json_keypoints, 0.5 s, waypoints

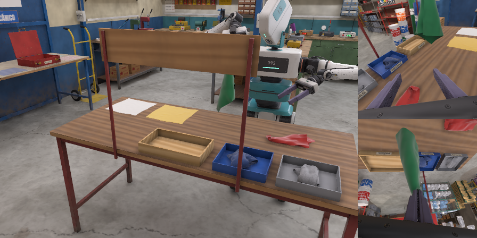R 552 -155 1257, 73 17 -66, -3 97 22, 3. L 455 131 1021, 56 -68 -47, -77 -63 0, 89. Base. Camera 2034 208 1523, -84 -38 -39, -42 91 0
{"right": {"points": [464.1, -175.9, 1336.6, 552.0, -166.4, 1254.7, 551.5, -144.3, 1259.8]}, "left": {"points": [387.4, 212.7, 1077.3, 412.9, 96.2, 1021.2, 496.9, 165.3, 1021.4]}, "base": [0.0, 0.0, 0.000]}

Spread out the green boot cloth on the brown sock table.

{"right": {"points": [465.2, -166.5, 1338.1, 554.5, -156.3, 1257.7, 549.0, -131.8, 1258.5]}, "left": {"points": [387.6, 212.7, 1077.2, 413.0, 96.2, 1021.1, 497.0, 165.3, 1021.2]}, "base": [-0.1, 0.0, 0.000]}
